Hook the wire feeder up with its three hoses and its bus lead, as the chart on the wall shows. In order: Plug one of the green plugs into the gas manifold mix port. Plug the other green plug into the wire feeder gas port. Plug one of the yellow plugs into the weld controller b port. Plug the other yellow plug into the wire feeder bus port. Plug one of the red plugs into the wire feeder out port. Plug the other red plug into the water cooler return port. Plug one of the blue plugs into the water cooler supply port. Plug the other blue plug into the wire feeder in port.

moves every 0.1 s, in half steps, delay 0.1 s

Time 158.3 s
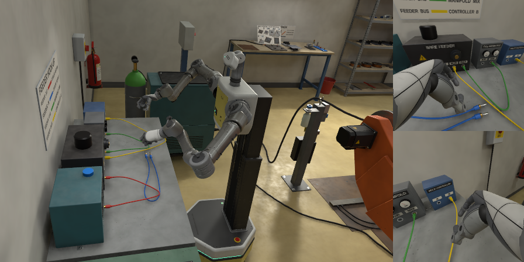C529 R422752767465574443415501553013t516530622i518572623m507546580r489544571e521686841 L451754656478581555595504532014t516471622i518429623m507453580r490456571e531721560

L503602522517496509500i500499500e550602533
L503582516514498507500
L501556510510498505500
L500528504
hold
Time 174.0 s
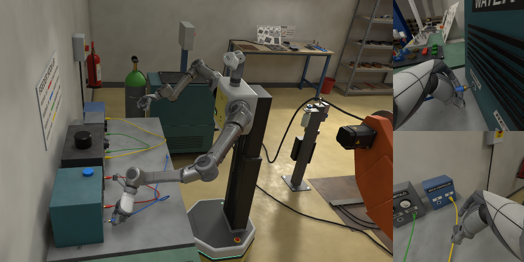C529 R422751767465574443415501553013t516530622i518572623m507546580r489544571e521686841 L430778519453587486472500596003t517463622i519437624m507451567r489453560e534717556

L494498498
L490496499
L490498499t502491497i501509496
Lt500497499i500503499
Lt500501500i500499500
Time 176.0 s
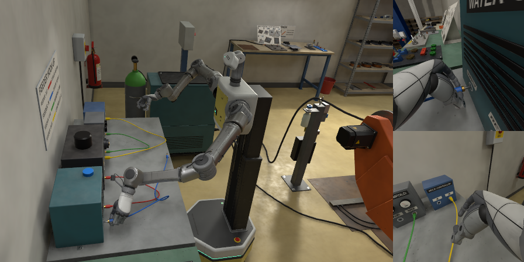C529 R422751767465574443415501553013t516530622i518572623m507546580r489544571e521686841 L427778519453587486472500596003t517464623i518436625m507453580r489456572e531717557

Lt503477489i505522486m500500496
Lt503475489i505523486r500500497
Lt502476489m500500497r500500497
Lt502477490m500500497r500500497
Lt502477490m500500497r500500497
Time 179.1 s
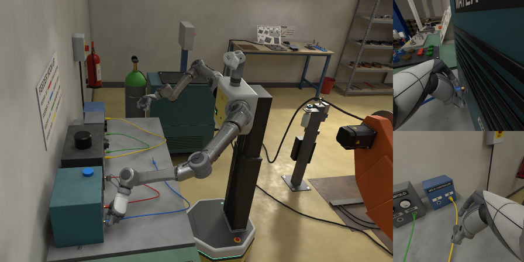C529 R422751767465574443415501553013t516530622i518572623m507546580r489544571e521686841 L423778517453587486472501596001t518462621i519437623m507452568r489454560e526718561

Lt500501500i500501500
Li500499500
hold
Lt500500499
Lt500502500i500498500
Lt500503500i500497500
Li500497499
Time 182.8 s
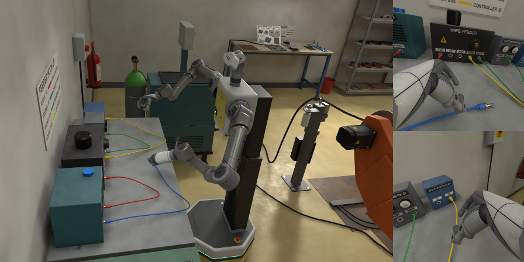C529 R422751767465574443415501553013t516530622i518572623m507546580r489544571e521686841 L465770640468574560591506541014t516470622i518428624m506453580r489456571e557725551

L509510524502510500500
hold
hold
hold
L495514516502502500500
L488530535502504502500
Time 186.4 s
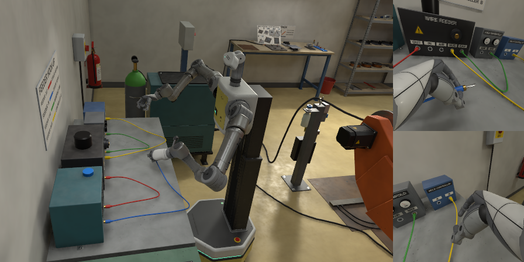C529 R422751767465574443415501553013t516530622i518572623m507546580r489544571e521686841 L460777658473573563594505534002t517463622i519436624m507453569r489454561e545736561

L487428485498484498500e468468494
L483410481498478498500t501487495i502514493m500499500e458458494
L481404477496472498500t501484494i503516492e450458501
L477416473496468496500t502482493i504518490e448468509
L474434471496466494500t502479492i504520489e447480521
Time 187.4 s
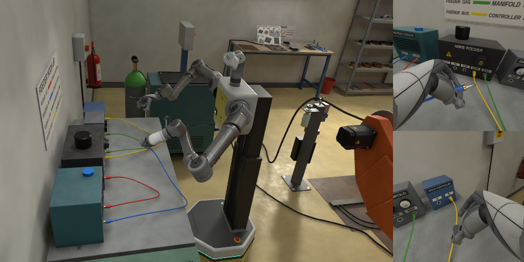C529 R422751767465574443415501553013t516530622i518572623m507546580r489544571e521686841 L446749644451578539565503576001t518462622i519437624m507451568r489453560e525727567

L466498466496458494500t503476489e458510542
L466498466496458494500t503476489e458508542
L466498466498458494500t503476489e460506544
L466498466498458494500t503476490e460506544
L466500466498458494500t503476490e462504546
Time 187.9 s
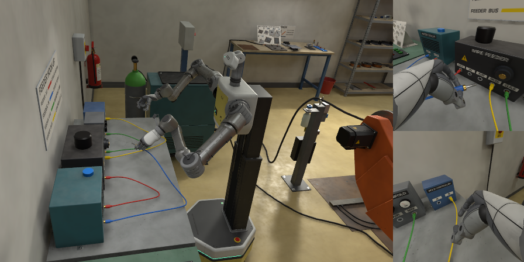C529 R422751767465574443415501553013t516530622i518572623m507546580r489544571e521686841 L437749635445582518534502594001t518462621i519437624m507451568r489453560e515729577

L464504468500458492500t503476490e454476535
L464510468500458492500t503476489e443430515
L466524466500460494500t503476489e447428513
L468542464500462494500t503476489e461462524
L468566468502464494500t503476490e476504537
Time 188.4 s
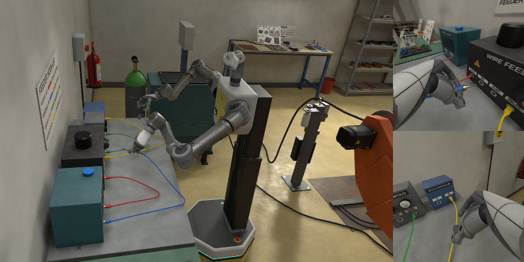C529 R422752767465574443415501553013t516530622i518572623m507546580r489544571e521686841 L428752627446584500502501600001t518462621i519437624m507451568r489453560e506719582

L468582472502468494500t503476490e484526545
L469586476502474496500t503476490e489534547
L469580478502480498500t503476490e490530545
L471560484502488500500t503476490e490520537
L475542489500494500500t503476490e490510531
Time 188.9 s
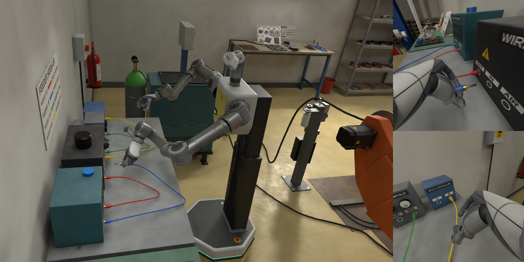C529 R422752767465574443415501553013t516530622i518572623m507546580r489544571e521686841 L419771619452587488476500597001t518462622i519437624m507451568r489453560e501724592

L482524493t503476490
L488510497t503476489
Lt503476489
L502498498t502481493i503520489m500500499
Lt501487496i502515493r500499499
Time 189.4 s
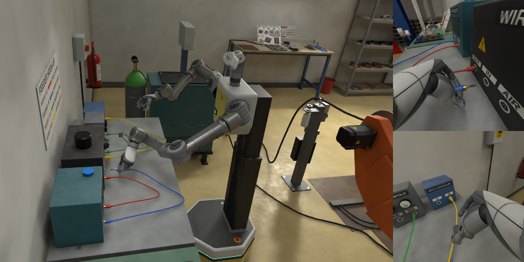C529 R422751767465574443415501553013t516530622i518572623m507546580r489544571e521686841 L415778618453587486473501596001t518462622i519437624m507451568r489453560e500725596

Lt501489497i501512494
Li501513494
Lr500500501
hold
hold
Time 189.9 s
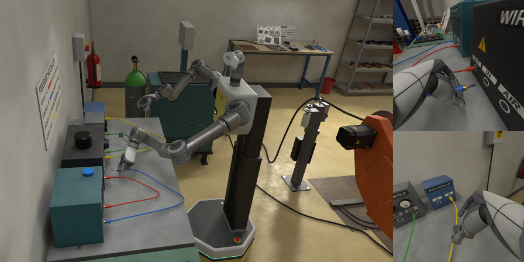C529 R422751767465574443415501553013t516530622i518572623m507546580r489544571e521686841 L415778617453587486474501596002t518462622i519436624m507451567r489453559e500725596

hold
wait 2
L492500496502498500500
L482502493502494500500
L475502491502492500500
L478500493t502486494i503515492m500500501r500501500
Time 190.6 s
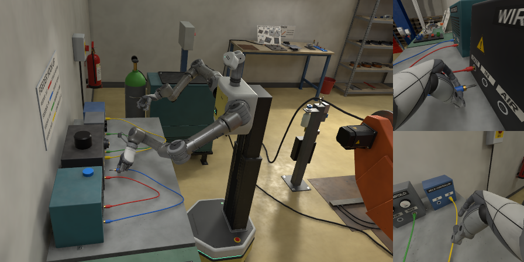C529 R422751767465574443415501553013t516530622i518572623m507546580r489544571e521686841 L412779617453587486471500596002t517462623i519436624m507451567r489453560e498725599

L484500493500496500500t502483493i503517490
L488498495t503481492i504520489
L490498495t502486495i502515492m500500499
L490496495t502489496i503512494
L490498497
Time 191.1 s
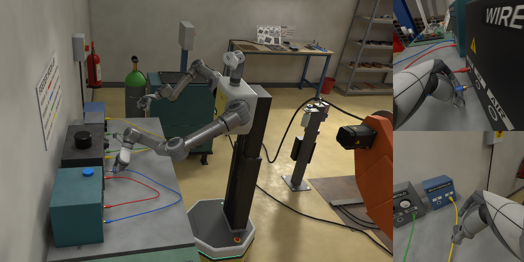C529 R422751767465574443415501553013t516530622i518572623m507546580r489544571e521686841 L407779615454587485469500595002t518462622i519436624m507451567r489454560e496724602

L490498497
hold
hold
hold
hold
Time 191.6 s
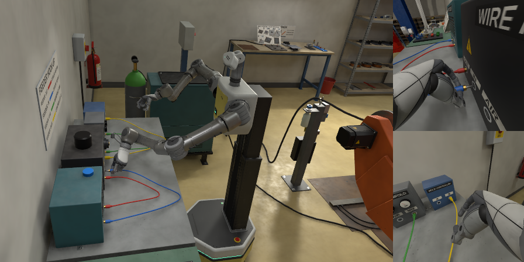C529 R422751767465574443415501553013t516530622i518572623m507546580r489544571e521686841 L405779615454587485469500595002t518462622i520436624m507451567r489454560e496723603

hold
L504498498
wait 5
L498498498
L494498496
L492498496
L492498494t502491497i500510495m500500501
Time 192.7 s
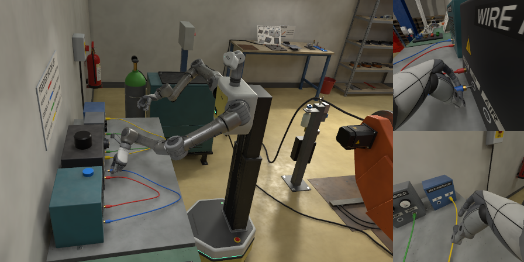C529 R422751767465574443415501553013t516530622i518572623m507546580r489544571e521686841 L405779615454587485469500595002t518462622i520436624m507451567r489454560e495723604

L492498496t501497500i500503499m500500501
Lt500500501i501500500m500500499
Lt500501500i501499500m500500499
hold
Lt500501499i500499500
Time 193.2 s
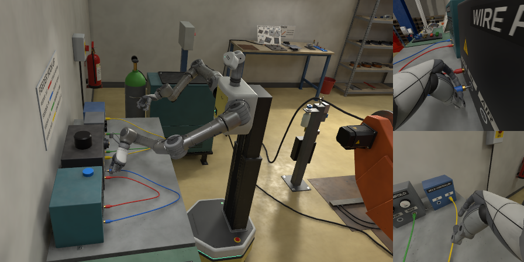C529 R422752767465574443415501553013t516530622i518572623m507546580r489544571e521686841 L403779614454587485469500595004t517464623i520435625m507451566r489454560e495723605

Lt500503500i500497500
Li500497500
L504498498i500497500m500500502r500501501
Li499499500m500501506r500502505
Li499500499m500500508r500501506
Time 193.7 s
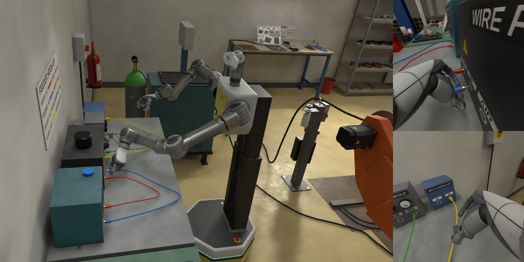C529 R422751767465574443415501553013t516530622i518572623m507546580r489544571e521686841 L403779614454587485469500595009t517467622i520431625m507451567r489454560e495723605

Li498501499m500500506r500501506
L504498500t500498500i499503499m500501508r500501507
Lt501495500i500505500
L504496498
L504498498t501495500i501505500
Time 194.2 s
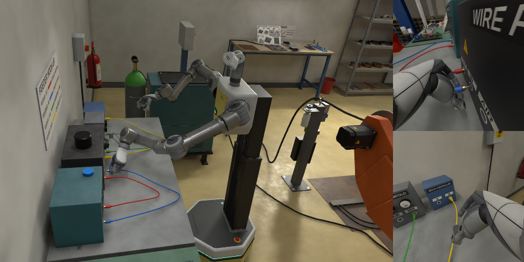C529 R422751767465574443415501553013t516530622i518572623m507546580r489544571e521686841 L403779614454587485469500595004t517464622i518434624m507453579r489456571e495723605

L504498498t500496499i500505498
Lt501486495i502513493m500500498r500500497
Lt502478490i504521487m500500496
Lt503476488i505522486r500500497
Lt503476489i505523487m500500497r500500497
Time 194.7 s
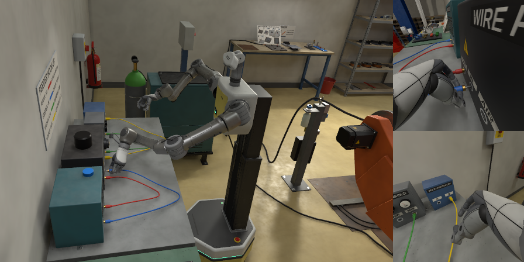C529 R422751767465574443415501553013t516530622i518572623m507546580r489544571e521686841 L403779614454587485469500595001t518462622i519436623m507453578r489456569e495723605

Lt502476490m500500497r500500497
Lt503476490m500500497r500499497
Lt503476490m500500497r500499497
Lt503476490m500500497r500499497
L502498498t503476489m500500497r500499497
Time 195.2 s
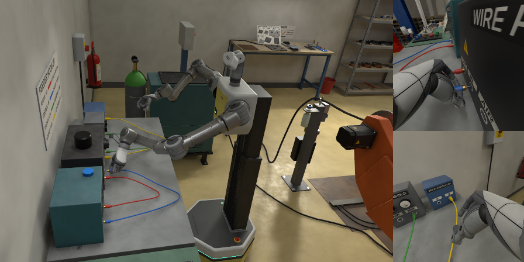C529 R422751767465574443415501553013t516530622i518572623m507546580r489544571e521686841 L403779614454587485469500595001t518462622i519437623m507453573r489455564e495723605

L496498496498500506500t503476489m500500497r500499497e496494504
L488498495499502510500t503476489m500499498r500499498
L482496493499500510500t502476490m500499498r500499499
L479496491t502476490m500498499
L477496491500500502500t502476490m500499499
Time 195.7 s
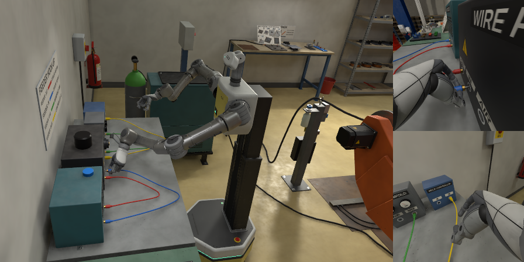C529 R423751767465574443415501553013t516530622i518572623m507546580r489544571e521686841 L401779614450585484469499595001t518462621i519436623m507452568r489454560e495722606

L479498491t503476490
L484498493t503476490
L488498493t503476490
L488496493t503476490
Lt503476490
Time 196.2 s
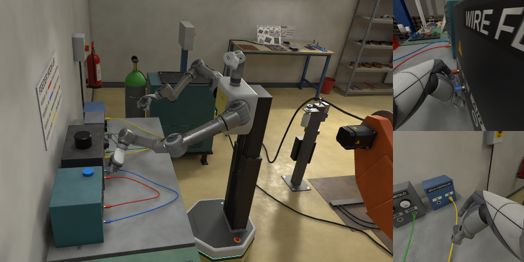C529 R423751767465574443415501553013t516530622i518572623m507546580r489544571e521686841 L399779613449585484469499595001t518462622i519437623m507451568r489454560e494722608

Lt503476490
Lt503476490
Lt503476490
Lt503476490
L490498495t503476490
L494498494t503476490
L500498496t503476490
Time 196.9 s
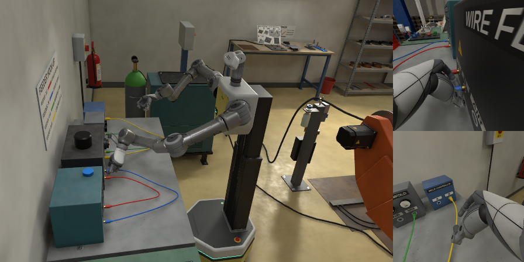C529 R423751767465574443415501553013t516530622i518572623m507546580r489544571e521687841 L399779613449585484469499595001t518462621i519436623m507451568r489454560e494722608

L502498498t503476490
L504500498t502482493i504518491
Lt500494498i501507497
Lt500501500i500500501
Li500499500
hold
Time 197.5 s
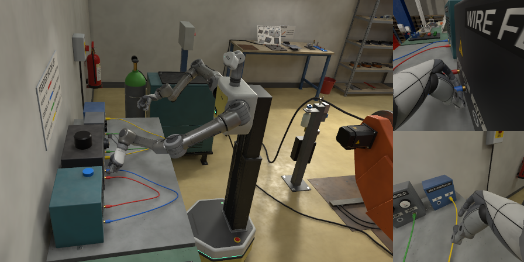C529 R422751767465574443415501553013t516530622i518572623m507546580r489544571e521686841 L399779613449585484469499595004t517464622i519436624m507451568r489454560e494722606

Lt500500499i500499499
L504498500t500502500i500497500
Lt500503500
hold
Li500499500m500501504r500501503
Lt500502500i500498500m500502507r500503507
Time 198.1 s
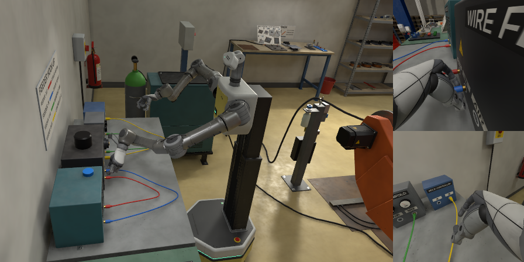C529 R422751767465574443415501553013t516530622i518572623m507546580r489544571e521686841 L399779613449585484469499595009t517467622i518432624m507452568r489454561e494722606

L506490500t499504501i499496500m500501509r501503507
L510482501m500500507r500501506
L522468503m500500505r500500504
L534454504t500501500r500500503e508486466
L552444499500504502500m500500502e519486443
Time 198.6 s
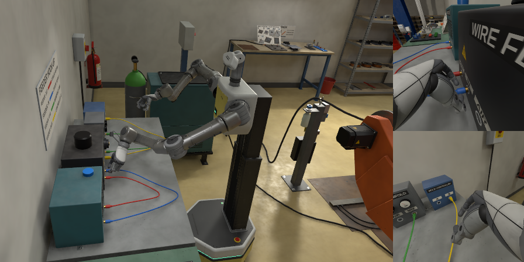C529 R422752767465574443415501553013t516530622i518572623m507546580r489544571e521686841 L403773614449585485469499595014t516471622i518428624m507453579r489456570e495721601

L568442494500510502500e530490428
L583450485500518504500e547496411
L591460477498524506500e559496403
L596472469498526506500e571496400
L600480466498528506500e581494401
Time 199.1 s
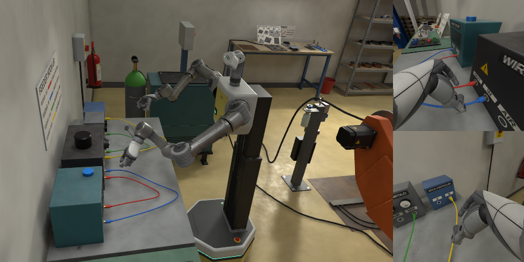C529 R422751767465574443415501553013t516530622i518572623m507546580r489544571e521686841 L421762612443582491483499599014t516471622i518428624m507453580r489457571e505720583

L604482466498530508500e595504407
L604480466500532508500e612524418
L602476466500530508500e620524425
L600474466500530508500e622510431
L594474469501528510500e627506439
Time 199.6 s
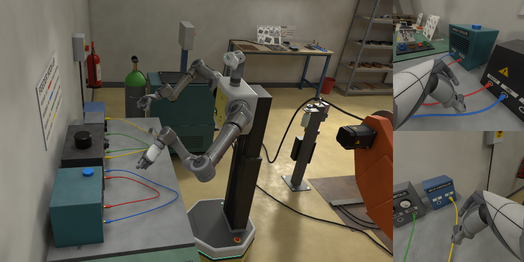C529 R422751767465574443415501553013t516530622i518572623m507546580r489544571e521686841 L446756604438578507509499600014t516471622i518428624m507453580r489457571e530722560

L587478471500526508500e626508451
L565482478500520506500e603512470
L543488486500514504500e573512484
L522494493e538510494
hold
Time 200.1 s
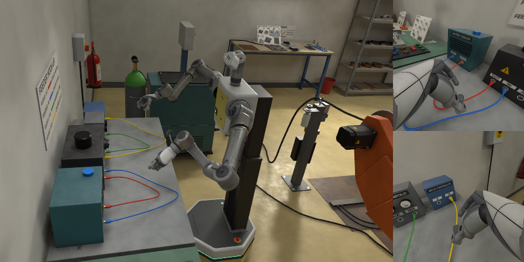C529 R422751767465574443415501553013t516530622i518572623m507546580r489544571e521686841 L463752600436575518527500596014t516471622i518428624m507453580r489457571e557724550

hold
hold
hold
L504498498
hold
hold
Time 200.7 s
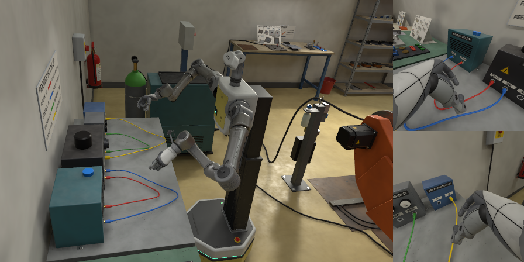C529 R422751767465574443415501553013t516530622i518572623m507546580r489544571e521686841 L463752599436574518527500596014t516471622i518428624m507453580r489457571e559724550

hold
hold
hold
hold
hold
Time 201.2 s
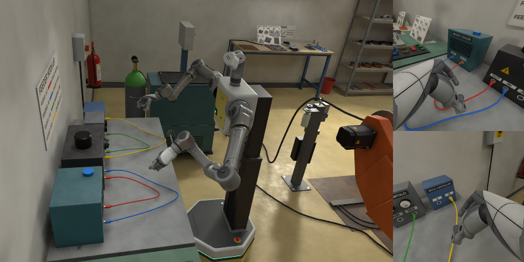C529 R422751767465574443415501553013t516530622i518572623m507546580r489544571e521686841 L463752599436575518527500596014t516471622i518428624m507453580r489457571e559724550

hold
hold
hold
hold
hold
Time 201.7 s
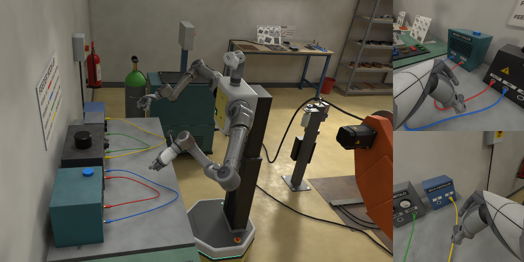C529 R422751767465574443415501553013t516530622i518572623m507546580r489544571e521686841 L463752599436575518527500596014t516471622i518428624m507453580r489457571e559724550

done
